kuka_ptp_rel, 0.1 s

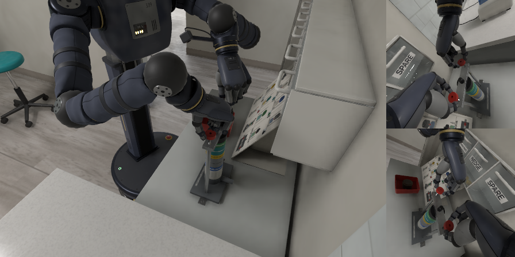R joints 60 28 -31 80 76 -95 -38, 600 -164 273, -1 0 -100, 31 95 0, 10, tips 15 31 124, 15 67 125, 6 45 62, -10 43 56, -22 42 51. L joints 69 12 -59 97 44 -90 41, 554 -51 275, 0 0 -100, -89 46 0, 11, tips 16 -30 124, 15 -67 125, 7 -45 63, -10 -43 56, -22 -42 51. Torso joints 683. Camera 865 -474 661, -53 51 -68, 69 72 0

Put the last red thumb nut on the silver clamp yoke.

R: PTP_REL {A1 -0.34, A2 0.08, A3 -0.02, A4 0.01, A5 -0.08, A6 0.25, A7 -0.24}
R: GRIP(0.0)
L: PTP_REL {A1 -0.24, A2 0.14, A3 -0.08, A4 0.14, A5 -0.15, A6 0.15, A7 0.02}
L: GRIP(0.0)
